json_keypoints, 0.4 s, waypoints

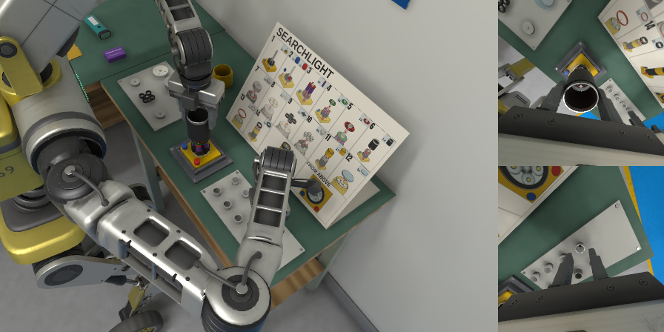R 373 -293 49, 0 0 -100, -28 -96 0, 30. L 327 -43 150, 0 0 -100, 64 -77 0, 58. Base. Camera 89 -610 860, 32 46 -83, 87 -49 6
{"right": {"points": [372.8, -293.7, 168.5, 380.3, -269.6, 48.6, 366.5, -317.3, 48.5]}, "left": {"points": [326.9, -42.7, 269.7, 351.5, -72.7, 149.6, 302.0, -12.8, 149.7]}, "base": [0.0, 0.0, 0.000]}

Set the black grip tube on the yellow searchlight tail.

{"right": {"points": [372.7, -293.6, 168.5, 380.2, -269.5, 48.5, 366.4, -317.2, 48.4]}, "left": {"points": [326.4, -42.2, 248.0, 349.8, -70.8, 128.1, 303.0, -14.1, 128.0]}}
